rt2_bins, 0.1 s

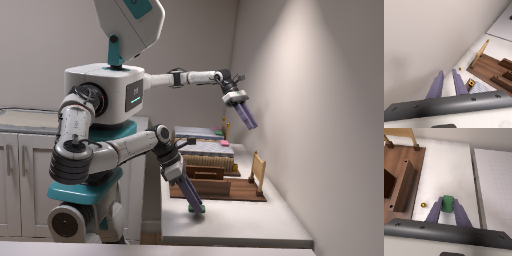R 438 -230 947, 55 8 -83, 15 -99 0, 35. L 594 252 1104, 61 -35 -71, -50 -87 0, 28. Base. Camera 518 -1215 1473, -12 96 -27, 98 15 10

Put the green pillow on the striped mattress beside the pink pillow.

0 130 137 136 128 128 139 197 128 128 128 128 128 128 199 128 128 128
